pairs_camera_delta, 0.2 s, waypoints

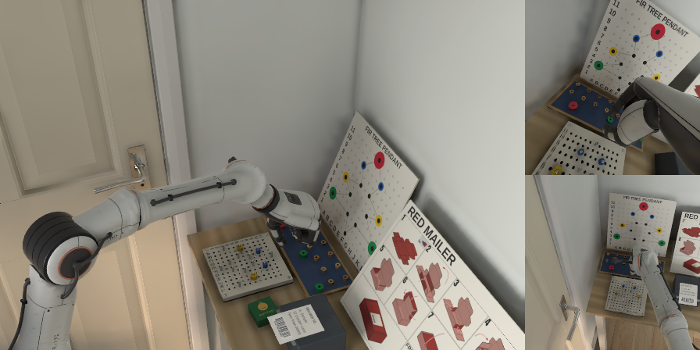R 71 154 1596, -3 71 70, 95 -20 24, 10, tips 21 44 177, 22 88 179, 9 62 105, -14 57 93, -30 55 85. Base. Camera 1169, -2 -79 -61

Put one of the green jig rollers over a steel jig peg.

position x=+26 y=+11 z=+4 rotation rx=+0.1 ry=+3.0 rz=+1.8 grip=+1 thumb thumb_x=+0 thumb_y=+0 thumb_z=+0 index index_x=+0 index_y=+0 index_z=+0 middle middle_x=+0 middle_y=-1 middle_z=-1 ring ring_x=+0 ring_y=+0 ring_z=+1 little little_x=+0 little_y=+0 little_z=+0 | base forward=+0 left=+0 turn_left=+0.0
